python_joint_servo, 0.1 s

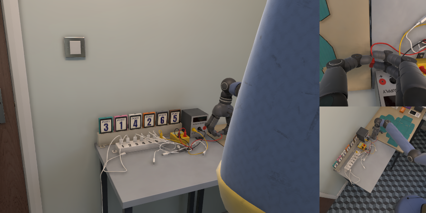R joints 29 21 45 58 -44 -92 -70, 743 -768 37, 8 6 -100, 41 91 9, 1, tips 0 -14 158, 15 8 158, -15 12 158. Torso joints 936. Base. Camera 48 349 602, 67 -67 -31, -70 -72 4
arm.servo_j([0.499, 0.361, 0.786, 1.007, -0.769, -1.601, -1.223])
arm.gripper.move(0.001)
arm.move_thumb(0.000, -0.014, 0.158)
arm.move_index(0.015, 0.008, 0.158)
arm.move_middle(-0.015, 0.012, 0.158)
torso.move(0.936)
base.move(0.000, 0.000, 0.000)

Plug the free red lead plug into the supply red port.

arm.servo_j([0.512, 0.291, 0.949, 1.071, -0.938, -1.646, -1.360])
arm.gripper.move(0.000)
arm.move_thumb(0.000, 0.000, 0.150)
arm.move_index(0.015, -0.001, 0.154)
arm.move_middle(-0.015, 0.001, 0.153)
